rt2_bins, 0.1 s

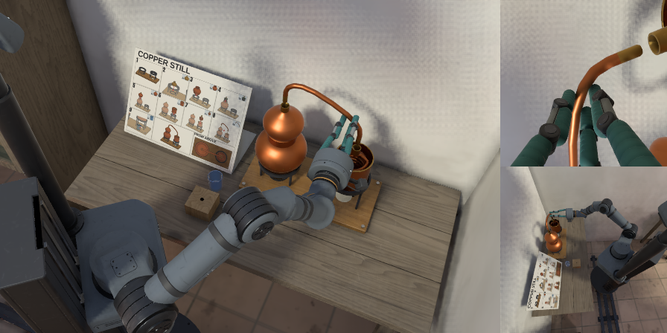R 708 198 1076, 64 77 0, 27 -22 -94, 22. Base. Camera 171 -600 2121, 18 57 -80, 95 -30 1

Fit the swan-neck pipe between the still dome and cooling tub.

0 128 128 126 128 128 128 232 128 128 128
